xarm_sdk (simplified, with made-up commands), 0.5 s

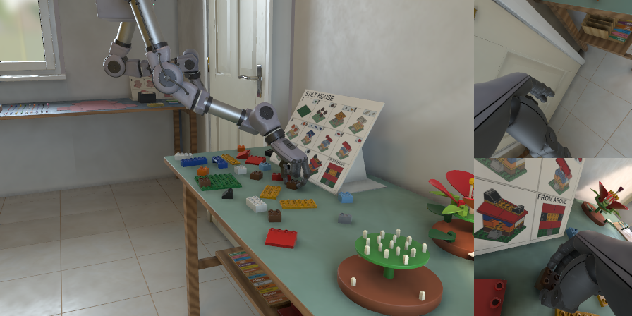R 508 -386 20, 0 0 -100, 76 -65 0, 31, tips 15 23 124, 22 69 125, 5 69 125, -11 40 66, -27 38 59. L 218 358 152, -47 26 -85, -88 -3 48, 96, tips 15 12 123, 26 -105 124, 5 -106 125, -16 -106 122, -39 -101 104. Base. Camera 176 -1581 428, 12 96 -26, 99 -13 0
right.set_servo_cartesian([508.3, -385.6, 20.4, -179.8, -0.2, 49.5])
right.set_gripper_position(278)
right.move_thumb(15.0, 22.8, 124.2)
right.move_index(22.5, 69.2, 125.3)
right.move_middle(5.0, 69.1, 125.1)
right.move_ring(-11.3, 39.9, 65.6)
right.move_little(-27.1, 37.7, 59.0)
left.set_servo_cartesian([218.1, 358.2, 151.6, 150.7, 13.8, -96.0])
left.set_gripper_position(850)
left.move_thumb(15.0, 12.0, 123.1)
left.move_index(25.9, -105.4, 124.4)
left.move_middle(5.0, -106.2, 125.3)
left.move_ring(-16.1, -106.3, 121.7)
left.move_little(-39.4, -100.6, 104.0)
base.move(0.0, 0.0, 0.0)

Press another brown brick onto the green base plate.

right.set_servo_cartesian([507.6, -385.5, 35.9, -179.8, -0.1, 49.5])
right.set_gripper_position(106)
right.move_thumb(16.9, 46.3, 117.5)
right.move_index(21.2, 56.8, 122.6)
right.move_middle(5.0, 58.3, 121.6)
right.move_ring(-11.3, 40.9, 63.6)
right.move_little(-27.1, 37.7, 57.0)
left.set_servo_cartesian([218.0, 358.0, 151.6, 150.6, 13.7, -96.0])
left.move_little(-39.7, -102.0, 103.2)
